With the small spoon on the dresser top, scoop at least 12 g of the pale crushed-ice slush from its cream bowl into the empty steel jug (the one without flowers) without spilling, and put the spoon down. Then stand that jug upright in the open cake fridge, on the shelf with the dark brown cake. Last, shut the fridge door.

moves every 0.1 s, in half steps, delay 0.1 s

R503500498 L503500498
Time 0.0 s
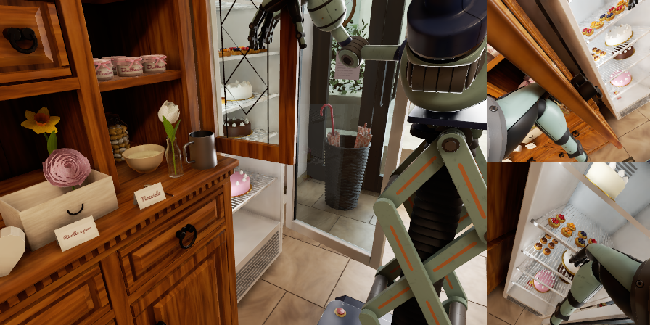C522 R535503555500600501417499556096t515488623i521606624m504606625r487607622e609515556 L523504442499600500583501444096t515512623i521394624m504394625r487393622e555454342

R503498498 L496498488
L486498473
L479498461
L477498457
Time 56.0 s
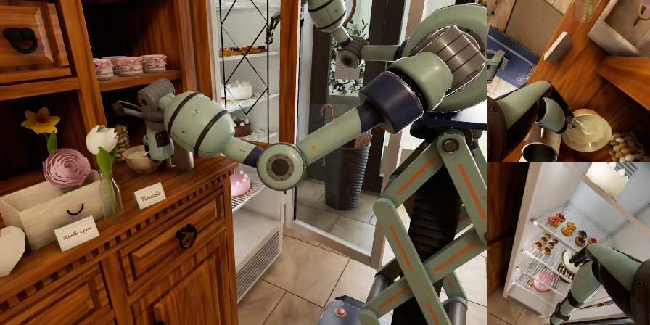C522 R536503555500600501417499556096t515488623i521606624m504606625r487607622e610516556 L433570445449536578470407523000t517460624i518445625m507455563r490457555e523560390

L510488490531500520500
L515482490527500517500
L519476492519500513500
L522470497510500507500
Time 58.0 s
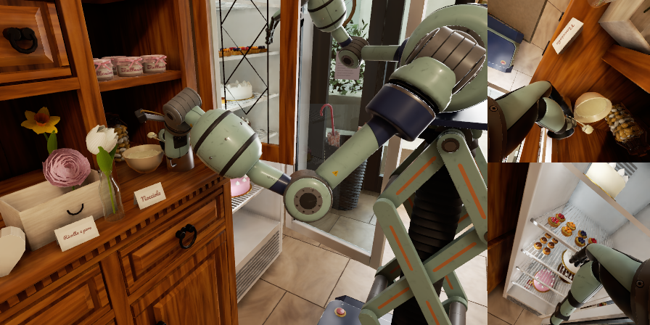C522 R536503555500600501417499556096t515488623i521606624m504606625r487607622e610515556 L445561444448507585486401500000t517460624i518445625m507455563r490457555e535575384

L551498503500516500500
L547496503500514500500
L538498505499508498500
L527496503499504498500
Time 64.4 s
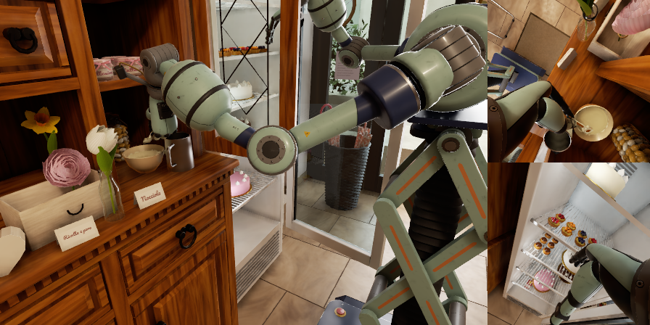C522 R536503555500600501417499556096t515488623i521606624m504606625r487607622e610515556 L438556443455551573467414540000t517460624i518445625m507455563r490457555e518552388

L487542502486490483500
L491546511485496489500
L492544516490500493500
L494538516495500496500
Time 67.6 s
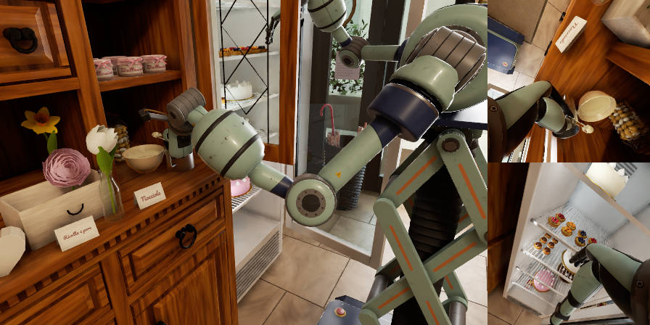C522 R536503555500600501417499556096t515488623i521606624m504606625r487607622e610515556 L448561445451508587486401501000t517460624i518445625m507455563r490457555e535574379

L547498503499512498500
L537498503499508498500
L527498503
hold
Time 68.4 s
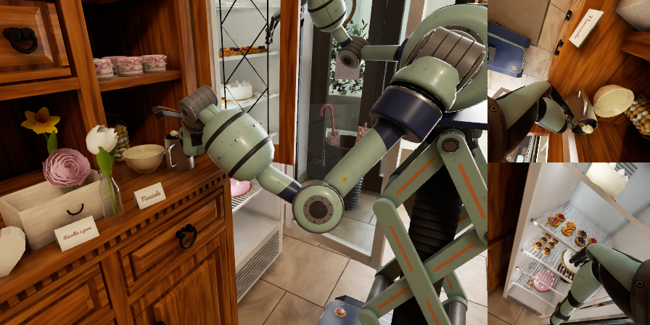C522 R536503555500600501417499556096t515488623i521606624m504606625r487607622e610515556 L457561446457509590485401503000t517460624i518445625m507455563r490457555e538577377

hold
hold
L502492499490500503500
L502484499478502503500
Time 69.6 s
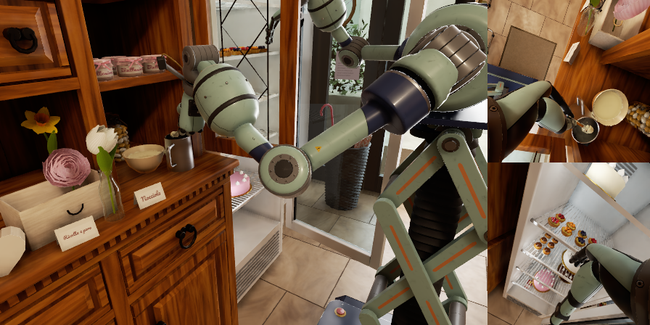C522 R536503555500600501417499556096t515488623i521606624m504606625r487607622e610515556 L457553448461549578495414552000t517460624i518445625m507455563r490457555e523559378

L501488504474514516500
L501490504478518521500
L501492502481518521500
L501494502482518523500
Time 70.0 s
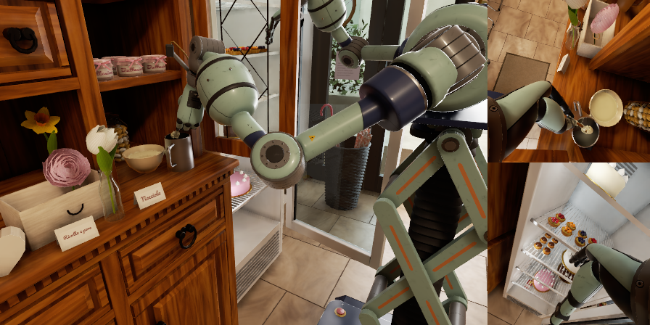C522 R536503555500600501417499556096t515488623i521606624m504606625r487607622e610515556 L457551449463559572512426567000t517460624i518445625m507455563r490457555e520554379

L501494502482520523500
L502494503481520521500
L501494502479520522500
L502494503479520522500
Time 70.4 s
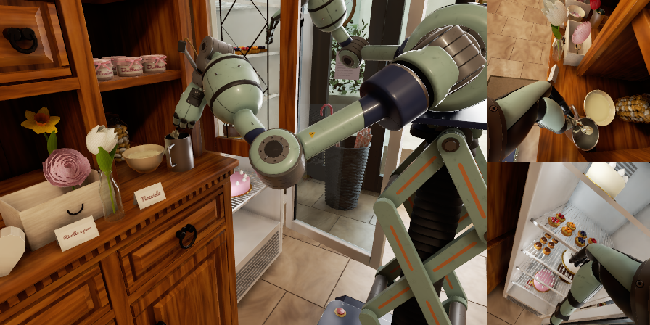C522 R536503555500600501417499556096t515488623i521606624m504606625r487607622e610515556 L456551450462563568534441573000t517460624i518445625m507455563r490457555e519552377

L502494503481518521500
L504494502482518520500
L504494502484516519500e494488502
L504496502489514515500
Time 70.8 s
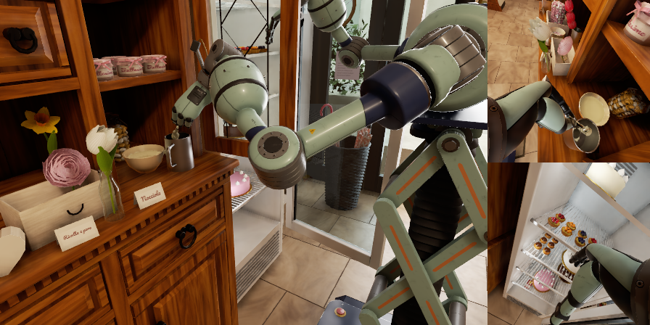C522 R536503555500600501417499556096t515488623i521606624m504606625r487607622e610515556 L456550451461567563552459575000t517460624i518445625m507455563r490457555e519550374

L503496500494508509500
hold
hold
hold
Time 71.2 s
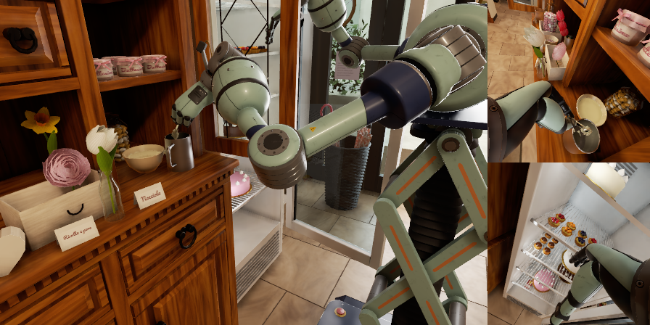C522 R536503555500600501417499556096t515488623i521606624m504606625r487607622e610515556 L456550451461568562558466574000t517460624i518445625m507455563r490457555e519548372

hold
hold
hold
hold
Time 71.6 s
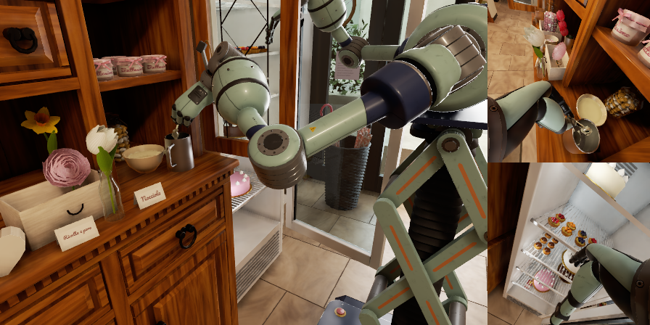C522 R536503555500600501417499556096t515488623i521606624m504606625r487607622e610515556 L456550451461568562558466574000t517460624i518445625m507455563r490457555e519548372

hold
hold
hold
hold
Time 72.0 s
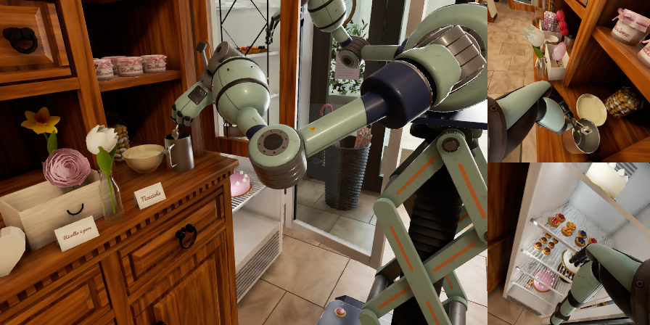C522 R536503555500600501417499556096t515488623i521606624m504606625r487607622e610515556 L456550451461568562558466574000t517460624i518445625m507455563r490457555e519548372

hold
hold
hold
hold
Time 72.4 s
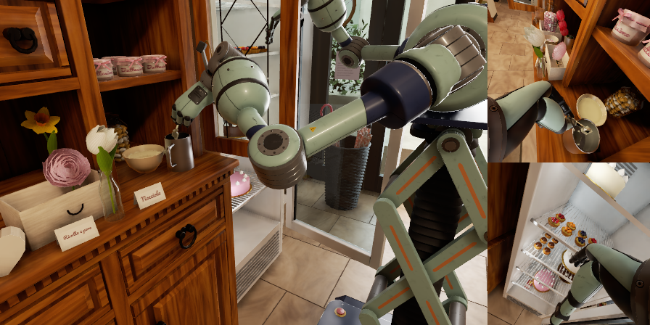C522 R536503555500600501417499556096t515488623i521606624m504606625r487607622e610515556 L456550451461568562558466574000t517460624i518445625m507455563r490457555e519549372

hold
hold
hold
hold
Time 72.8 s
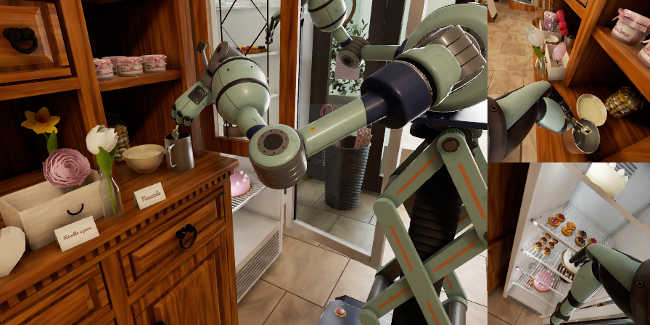C522 R536503555500600501417499556096t515488623i521606624m504606625r487607622e610515556 L456550451461568562558466574000t517460624i518445625m507455563r490457555e519549372

hold
hold
L501500494507496495500
L501502492515492490500
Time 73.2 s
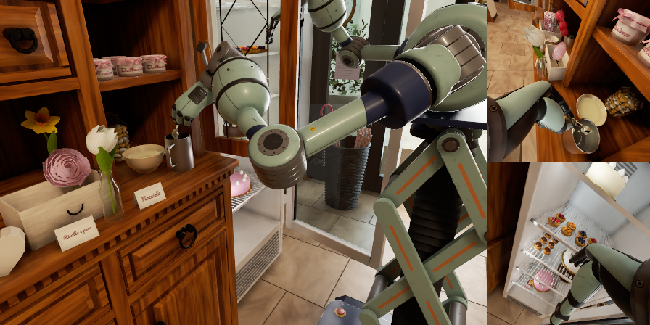C522 R536503555500600501417499556096t515488623i521606624m504606625r487607622e610515556 L456550451461567563558465574000t517460624i518445625m507455563r490457555e519548372

L501502492521488485500
L500502490526486481500
L500504490525486480500
L501506492526486481500
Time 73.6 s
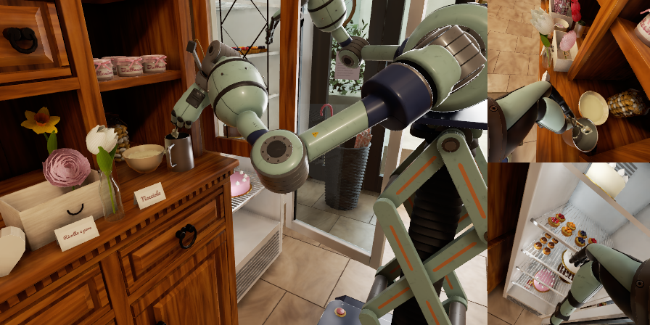C522 R536503555500600501417499556096t515488623i521606624m504606625r487607622e610515556 L456550449462561570545446571000t517460624i518445625m507455563r490457555e520551372

L503506490528486480500
L503504490526486481500
L504506492526486481500e503512515
L504506492526486481500
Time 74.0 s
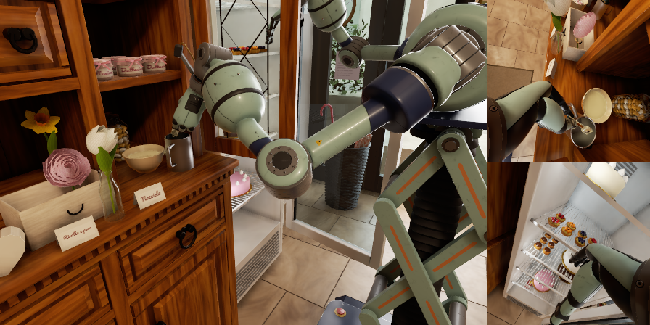C522 R536503555500600501417499556096t515488623i521606624m504606625r487607622e610515556 L456551448463552577529428563000t517460624i518445625m507455563r490457555e522555372

L504506492526486481500
L505508494528486480500
L507508495528486480500
L505506497525486480500
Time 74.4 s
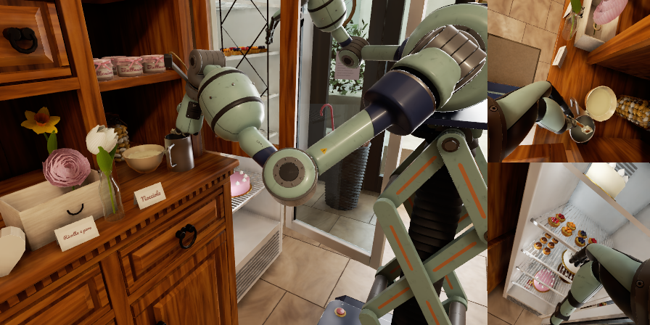C522 R536503555500600501417499556096t515488623i521606624m504606625r487607622e610515556 L456553447462541583511413548000t517460624i518445625m507455563r490457555e525559372

L499506496525484480500
L491506494525484480500
L469504490522484479500
L447502488519482479500
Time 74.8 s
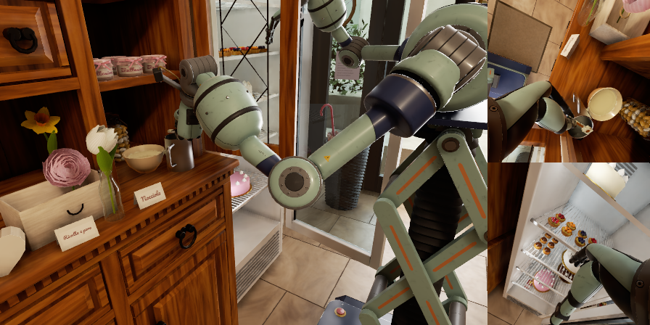C522 R536503555500600501417499556096t515488623i521606624m504606625r487607622e610515556 L454554447458532585492405531000t517460624i518445625m507455563r490457555e527563374

L444502486509482479500
L450502484499484478500
L460502485488486479500t502485494i501512495
L470504485476490480500
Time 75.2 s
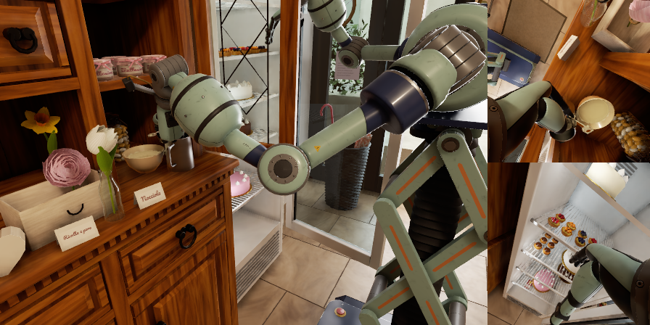C522 R536503555500600501417499556096t515488623i521606624m504606625r487607622e610515557 L441555444453535581472407525000t517460624i518445625m507455563r490457555e523558380

L475510489473492483500
L480518492473494483500
L487532502477496485500
L491542511482498488500
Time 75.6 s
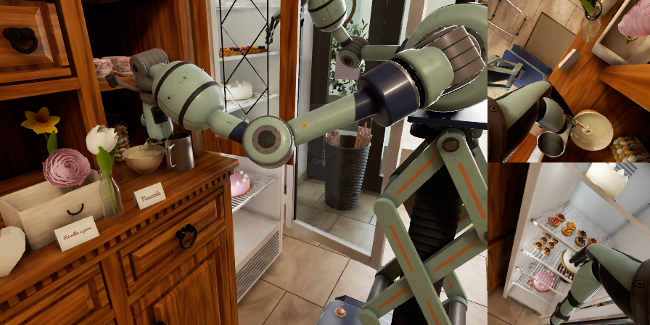C522 R536503555500600501417499556096t515488623i521606624m504606625r487607622e610515557 L435560442456557569458418540000t517459624i518445625m507455563r490457555e516547387

L494546516487498492500
L494540516492498496500
L498526511
L501512504501500502500
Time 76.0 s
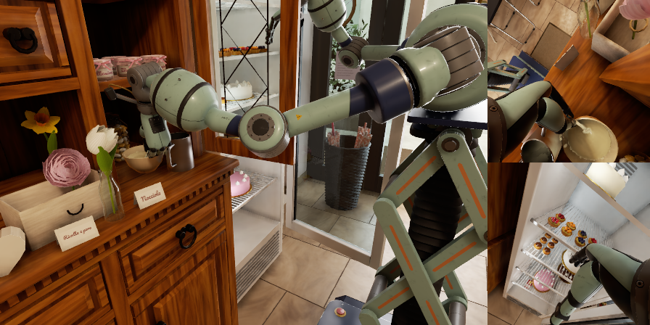C522 R536503555500600501417499556096t515488623i521606624m504606625r487607622e610515556 L433570446459565564453425547000t517459624i518444625m507455563r490457555e515544394

L504504499510500507500
L509500496519500513500
L510500493524500517500e515534472
L510498493528500522500
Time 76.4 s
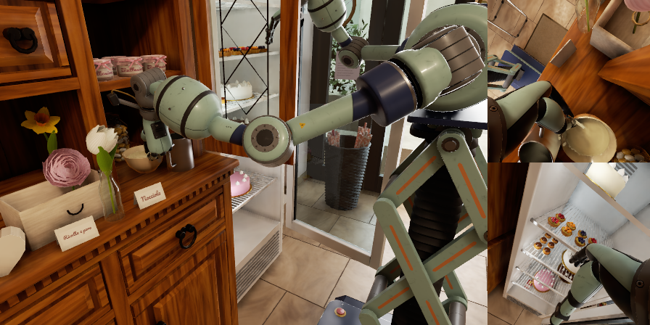C522 R536503555500600501417499556096t515488623i521606624m504606625r487607622e610515557 L433571446455556569459418540000t517459624i518444625m507455563r490457555e516548391

L511498495530500521500t502487495i501514495
L510498497530500521500
L511492495530500521500
L510484490530500521500
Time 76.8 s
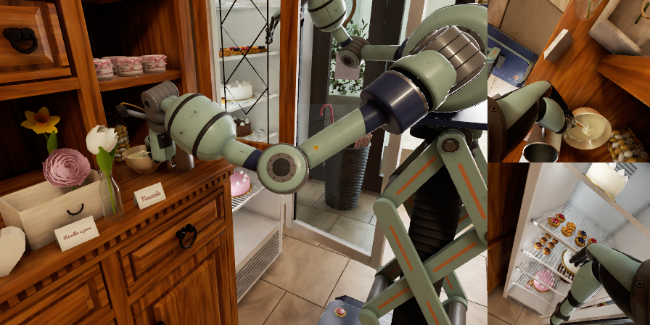C522 R536503555500600501417499556096t515488623i521606624m504606625r487607622e610515556 L434570446447532579473406521000t517459624i517444626m507455562r490457555e523559382

L509482489524500517500
L509482489518500512500
L507484493509500506500
L505490497
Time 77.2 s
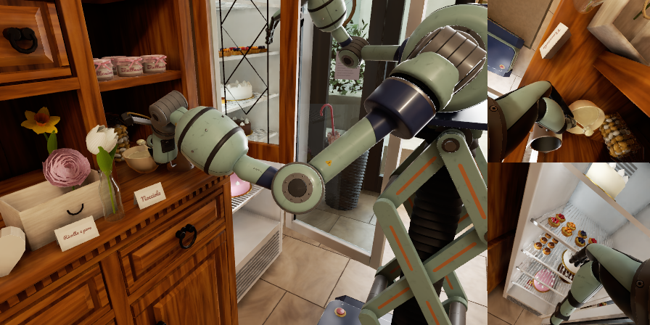C522 R536503555500600501417499556096t515488623i521606624m504606625r487607622e610515556 L435565444445514582484401505000t517459624i517445626m507455562r490457555e529567376

L503492498
L503490498
L503490498
L505490497
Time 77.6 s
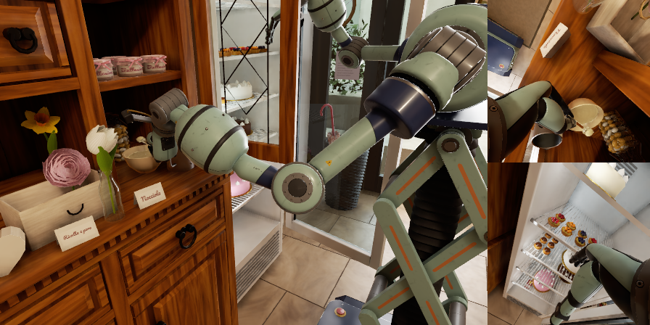C522 R536503555500600501417499556096t515488623i521606624m504606625r487607622e610515556 L435564444445513582484401505000t517459624i517445626m507455562r490457555e529566376

L508492497504500502500
L508494497508500504500
L506496498
hold
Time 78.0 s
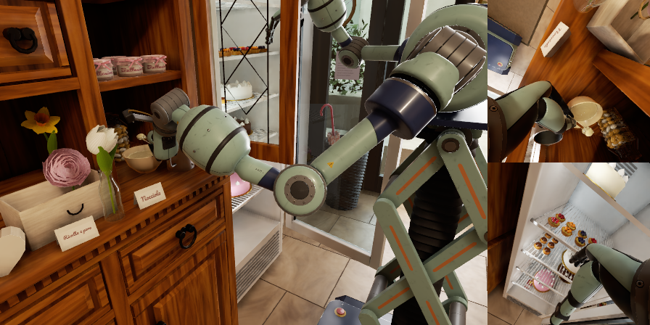C522 R536503555500600501417499556096t515488623i521606624m504606625r487607622e610515556 L436562443445510583486401502000t517459624i517445626m507455562r490457555e530567375

hold
hold
hold
L512498499506500505500t501487495
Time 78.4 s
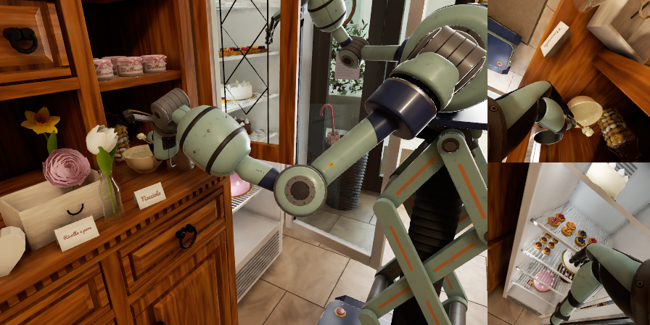C522 R536503555500600501417499556096t515488623i521606624m504606625r487607622e610515556 L436562443445510583486401502000t517459624i517445626m507455562r490457555e530567375

L519498499514500510500
L519498499514500510500
L513498501511500509500
L507498500
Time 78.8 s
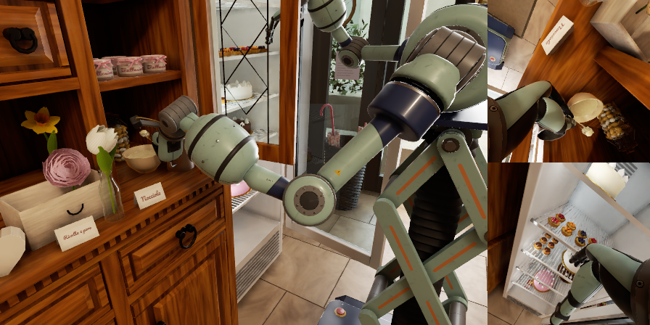C522 R536503555500600501417499556096t515488623i521606624m504606625r487607622e610515556 L439562444444500583492401494000t516459624i517445626m507455562r490457555e534572374

L504500499503500500500
hold
L503498498
hold
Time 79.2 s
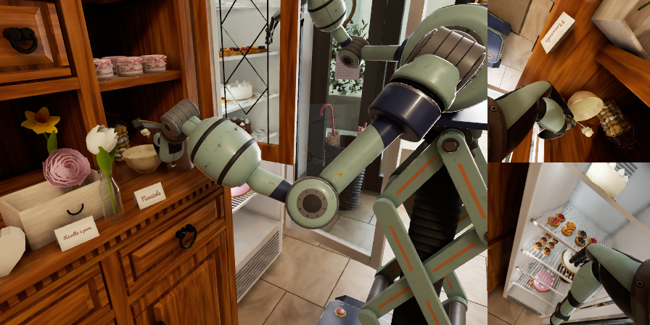C522 R536503555500600501417499556096t515488623i521606624m504606625r487607622e610515556 L439562444444498583493401492000t516459624i517445626m507455562r490457555e535573374

hold
hold
L503496498
hold
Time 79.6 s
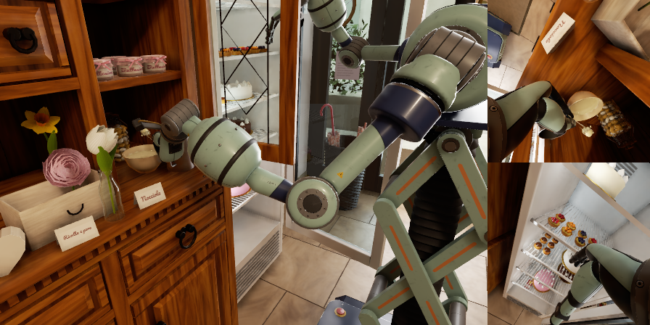C522 R536503555500600501417499556096t515488623i521606624m504606625r487607622e610515556 L439562444444498583493401492000t516459624i517445626m507455562r490457555e535573374

hold
L503498498
hold
hold
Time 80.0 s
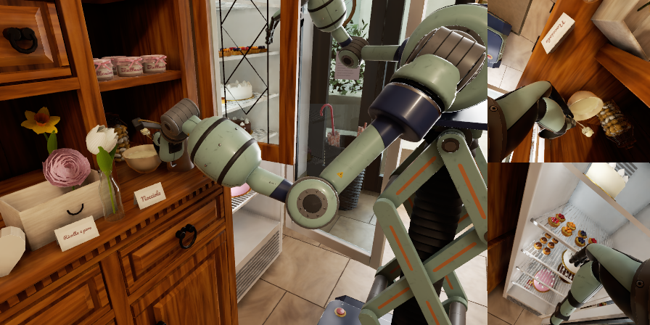C522 R536503555500600501417499556096t515488623i521606624m504606625r487607622e610515556 L439562444444498583493401492000t516459624i517445626m507455562r490457555e535573374

hold
hold
hold
hold
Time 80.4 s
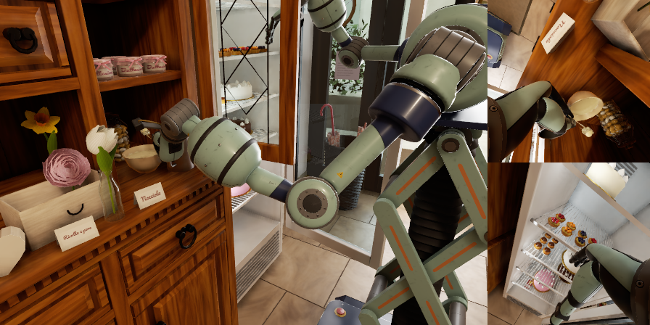C522 R536503555500600501417499556096t515488623i521606624m504606625r487607622e610515556 L439562444444498583493401492000t516459624i517445626m507455562r490457555e535573374

hold
hold
L509498499
L518496502
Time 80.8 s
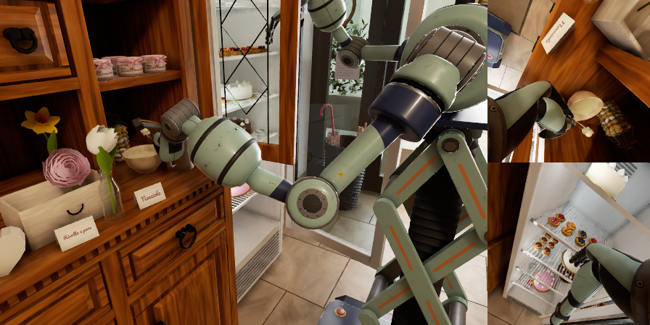C522 R536503555500600501417499556096t515488623i521606624m504606625r487607622e610515556 L439562444444498583493401492000t516459624i517445626m507455562r490457555e535573374

L531496502501504502500
L541496503501510502500
L550498504500514500500
L553498502500516500500
